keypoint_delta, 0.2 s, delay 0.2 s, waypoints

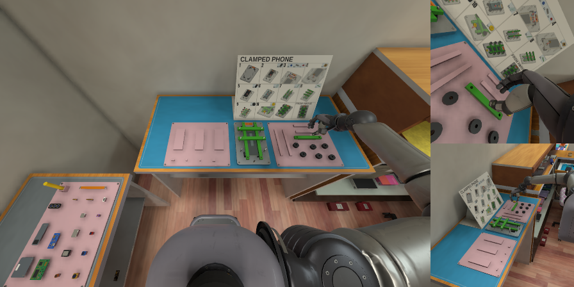R 440 525 387, 0 100 0, 0 0 100, 25, tips 13 21 105, 20 58 105, 5 59 106, -8 34 55. Base. Head 0 59. Camera 602, 0 86 52, 100 0 0

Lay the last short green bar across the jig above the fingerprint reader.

R514529500500500496501500505t500499501i500500500m500500500r500500500 B501499500 E497499
